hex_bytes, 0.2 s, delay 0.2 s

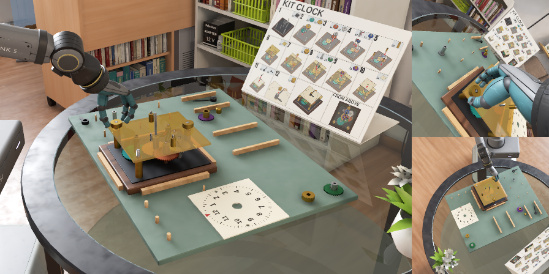R -187 548 1042, 0 100 0, 77 0 64, 33, tips 13 16 104, 20 62 105, 5 62 105. Base. Camera 649, 1 49 87, 100 -3 0

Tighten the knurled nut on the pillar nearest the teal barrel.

8007FF8078048067CE95F800800800800800800800800800800800800
